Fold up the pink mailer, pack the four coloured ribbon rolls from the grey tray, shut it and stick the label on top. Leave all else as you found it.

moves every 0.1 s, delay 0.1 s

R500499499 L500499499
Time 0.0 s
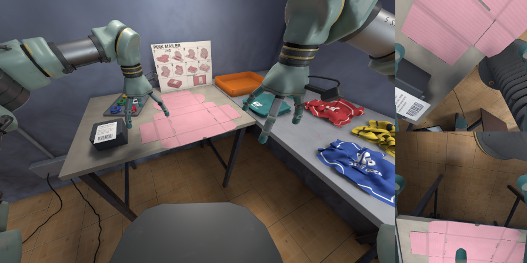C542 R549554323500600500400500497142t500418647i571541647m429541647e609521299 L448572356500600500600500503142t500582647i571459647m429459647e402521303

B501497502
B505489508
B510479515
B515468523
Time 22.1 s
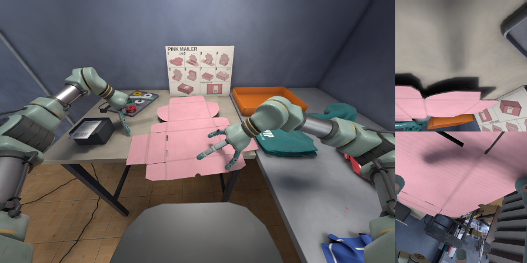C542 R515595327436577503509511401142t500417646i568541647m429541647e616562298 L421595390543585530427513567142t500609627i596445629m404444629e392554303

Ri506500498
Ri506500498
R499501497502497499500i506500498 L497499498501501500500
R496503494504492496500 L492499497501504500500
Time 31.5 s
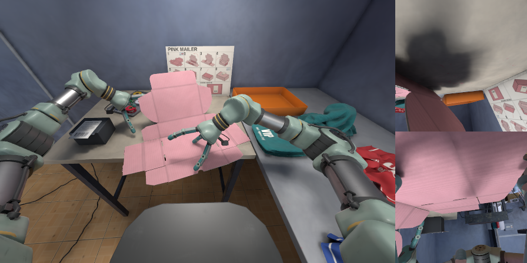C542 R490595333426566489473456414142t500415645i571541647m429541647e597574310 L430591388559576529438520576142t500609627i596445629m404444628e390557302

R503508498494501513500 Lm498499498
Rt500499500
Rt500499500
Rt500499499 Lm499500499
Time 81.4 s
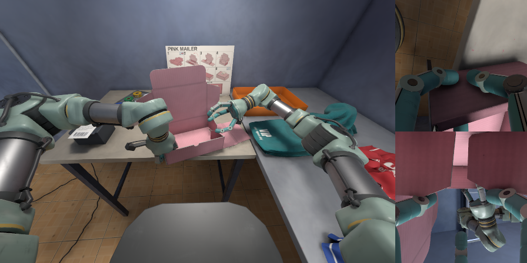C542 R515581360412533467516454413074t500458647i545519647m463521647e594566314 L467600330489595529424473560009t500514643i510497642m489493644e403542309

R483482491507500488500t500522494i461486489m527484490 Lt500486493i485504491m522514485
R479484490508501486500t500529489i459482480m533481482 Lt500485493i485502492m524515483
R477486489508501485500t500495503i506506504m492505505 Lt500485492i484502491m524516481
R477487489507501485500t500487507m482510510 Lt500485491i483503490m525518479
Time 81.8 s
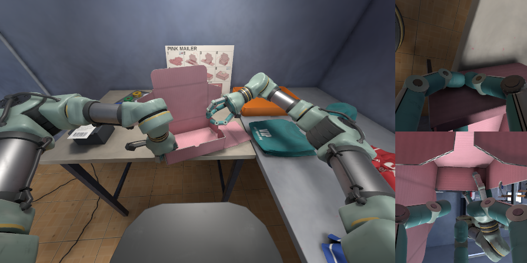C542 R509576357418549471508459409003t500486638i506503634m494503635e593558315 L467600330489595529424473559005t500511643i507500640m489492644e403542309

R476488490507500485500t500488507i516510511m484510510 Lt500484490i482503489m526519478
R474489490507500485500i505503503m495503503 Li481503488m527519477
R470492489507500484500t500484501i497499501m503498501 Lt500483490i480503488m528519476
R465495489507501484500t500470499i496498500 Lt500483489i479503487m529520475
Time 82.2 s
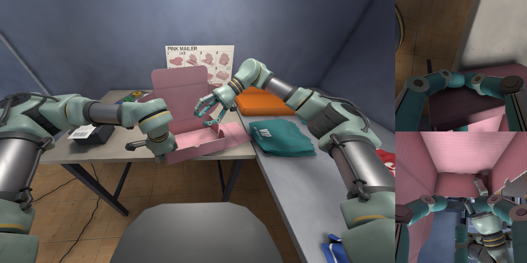C542 R501573354429566476501467406040t500471647i524514647m476514647e588548317 L467600330489595529424473559005t500511643i507501640m489492644e403542309

R460499488507501484500t500482499i496498500m504497500 Lt500482489m529521474
R455501488506501484500t500503499i496497500m504498500 Lt499482488i478503485m530521472
R452503488506501484500i496497500m505497500
R451503488506501484500t500512500i496498500m505497500 Lt499481487i477502485m531522471
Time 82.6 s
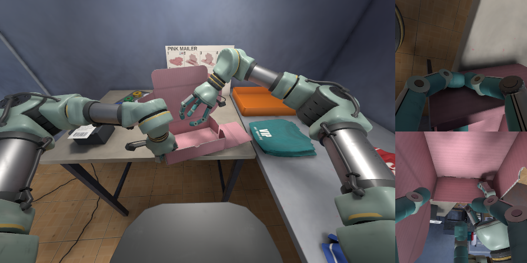C542 R486574350444581483494475403044t500454647i520511647m481511647e573538321 L467600330489595529424473559004t500511643i506501640m489493644e403542309

R451504488506501485500t500512500i495498500m505497500
R452503488506501485500t500513500i495498500m505497500
R457508489506501486500t500513500i496497500m505497500 Lt499482488i477501486m530522472
R466516491505501489500t500513500i495497500
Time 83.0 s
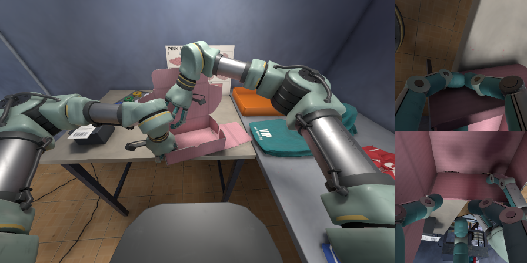C542 R468576346461592490489484402026t500470647i514509647m487507647e551530321 L467600330489595529424473559004t500510642i506501640m489493644e403542309

R479519494503500493500t500513500
R491512497502500497500t500513500 Lt499482488i477499486m531522471
Rt500507496i490494494m510494494
Rt500503500i499500500m501500500
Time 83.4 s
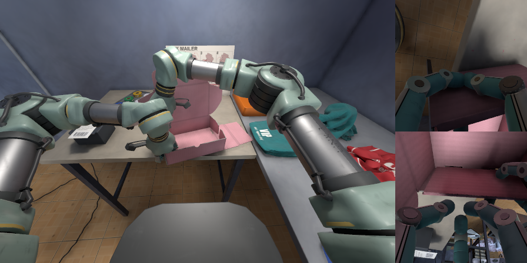C542 R461581345470595493487489401011t500484647i510506647m489506647e544531320 L467600330490595529424473559004t500510642i506501640m489493644e404542309

Rt500501501i502501501 Lt499487492i483494492m525520478
Lt499490495i487491496m522518482
R502502499500501500500t500501500 Lt499492496i488490497m520517484
R504507501500503500500 Lt499495497i492489499m516515487
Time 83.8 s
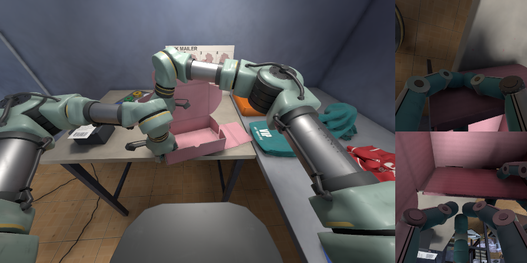C542 R461582345470595494487490401007t500488647i510505646m491506647e544531321 L467600330489595529424473560004t500511643i507500641m489493644e404542309

R506510502500504500500m499500500 Lt499496498i494489500m514515489
R504510501 Lt499497498i496489501m513514490
R502508499 Lt499498499i497489502m512513491
R501509499 Lt499498499i498489502
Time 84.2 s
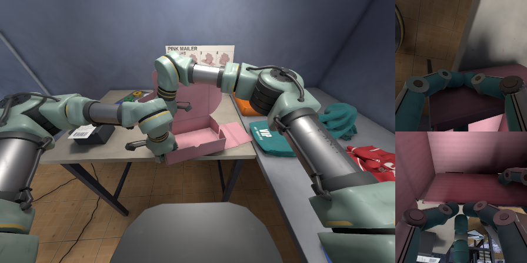C542 R462584345469595495483490402006t500488646i509506646m490506647e545533321 L467600330489595529424473560006t500512643i507499642m488493644e403542309

R500511499 Lt499498499i497490501m514513490
R500514499i503499502 Lt499498499m515513489
R500516499i504499503 Lt499498499i496492500
R500518498i506499503 Lt499497498i495493499m516513488
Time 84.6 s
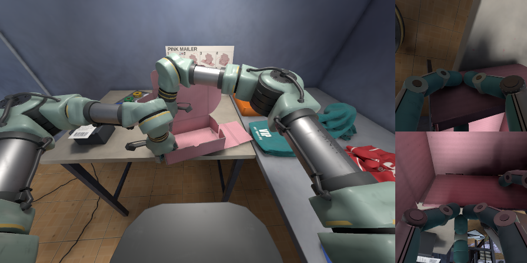C542 R462585346469595496483490402004t500490645i506506644m490506647e545533322 L467600330489595529424473560008t500513644i509498643m488493644e403543310

R499518498t500496503i508500504 Lt499495498i493494498m517514487
Rt500495504i510500505 Lt499494497i491494497m519514486
Ri512500506 Lt500492496i489503494m515508492
Rt500494504i514500507
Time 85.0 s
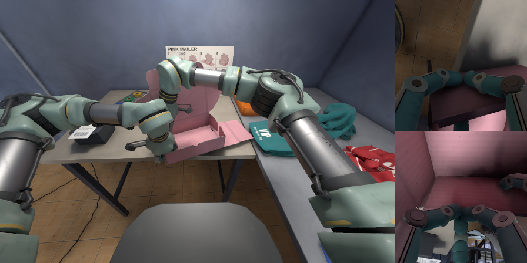C542 R462586347468595496483490402002t500492645i503506643m489506647e546534322 L466600330489595529424473559008t500513644i509498643m488493644e403543310

Rt500493504i515500508
Rt500492504i517500508 Li490502494m515509491
Rt500492504i518500508 Lt500490496i489502494m517510490
Rt500491504i520500508
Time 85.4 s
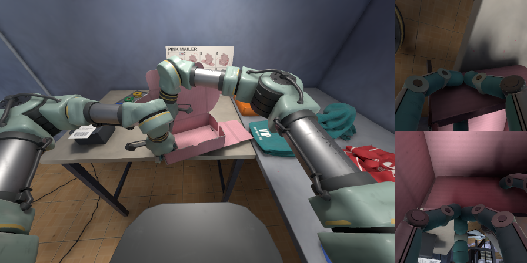C542 R462586347468595496483490402002t500491645i504505643m489506647e546534323 L466600330489595529424473559007t500513644i508499642m488493645e403543310

Rt500491504i521501509
R499512498t500490504i522501509
R501500499i524501509
R506488500499499499500t500487504i528504509m498502500
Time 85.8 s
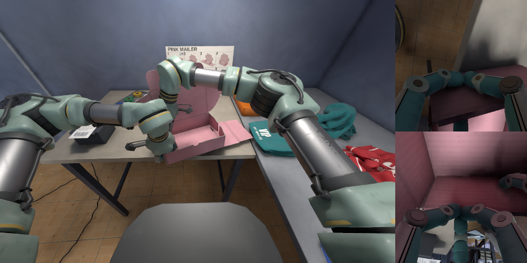C542 R463586346468595496483490402003t500490646i504504644m489506647e546534322 L466600330489595529424473559006t500512644i508499642m488492646e403543310

R517480500498499501500t500489503i528506508
R530477500498498502500t500497500i520508504m497502500
R545478500497498503500t500502498i495504497m496502500
R555482502497498503500t500503497i487501495 L498498499500501500500
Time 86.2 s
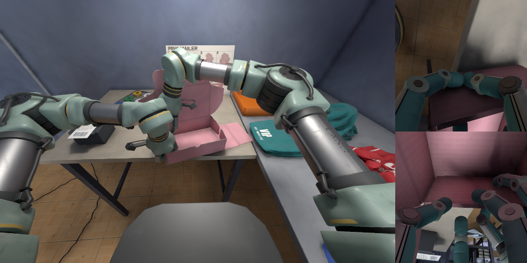C542 R470580346468594493485488402030t500478649i531509652m487507647e556530321 L467600330490595529424473559005t500511644i507499642m488491646e404542309

R561486503496498504500t500499498i490501495m495503500 L486498507500507500500
R561488503496498504500t500498499 L472499514500513500500t500493496m517513488
R559489502496498504500t500494500i503503499m494504500 L463499519500517500500t500495498i493500497m514511491
R554491499496500503500t500496500i503502500m496502500 L461499519500518500500t500497499i495499499m512510493
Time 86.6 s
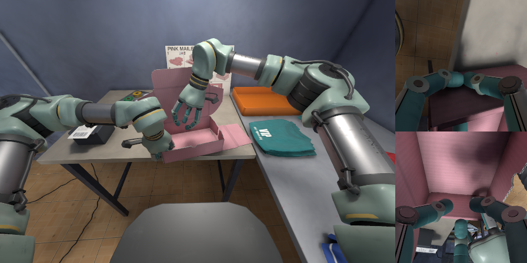C542 R491575348463592488488482402026t500479647i519510647m482510647e575530318 L460600333493595530431474567005t500511644i507499642m488491646e393543303

R546495493496504503500t500494500i505504500m494504500 L462499520500518500500
R536500486495509504500i503502500m496502500 L463499521501518500500t500497498
R525506480494514504500t500494500i505503500m494503500 L464499522501519500500i494499498
R516510475493517504500t500496500m496502500 L464499523501519501500
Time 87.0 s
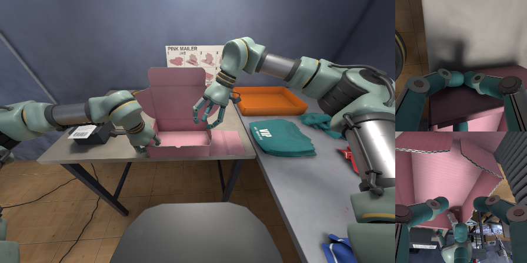C542 R506574346459590486484477404038t500473647i523513647m477514647e588532315 L448600340499595531446474580006t500511644i508499642m488492646e384544295

R511512472492519504500t500495500i505503500m495503500 L464498524500519501500
R510512472492519505500 L465498525500520501500
R510512472491519505500t500495500i505503500m495503500 L466498525500520500500
R510513471491519505500 L468499524501519500500
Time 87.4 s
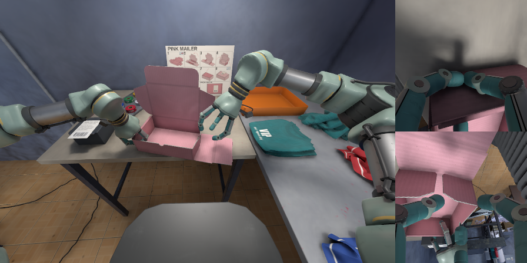C542 R511578337451586488464467412050t500467647i528516647m471516647e601539310 L435600349506595530467473591006t500512644i507500642m488492646e376545288

R510512471491519506500t500494500i505503500m495503500 L471499522501518500500
R510512471490518506500t500496500 L474499521501517500500
R511512471489518506500t500495500i505503500m495503500 L476498520500517500500
R510513471489517506500 L478498519501515501500
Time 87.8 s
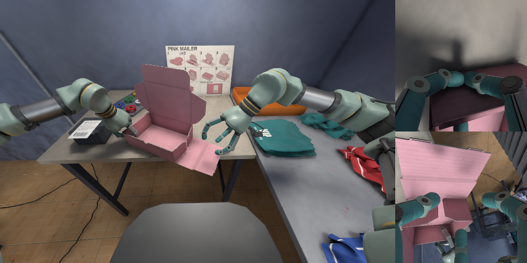C542 R515583325441581491446453430063t500460647i534519647m466520647e614548301 L423600359514595528491473596006t500512644i507500642m488492646e374546285

R510513472489517506500t500495500i505503500m495503500 L486498512501510501500
R510513471488517506500t500496500
R510512471488517506500t500494500i505503500m496503500
R510512471488517506500m497502500 L501498499500500500500
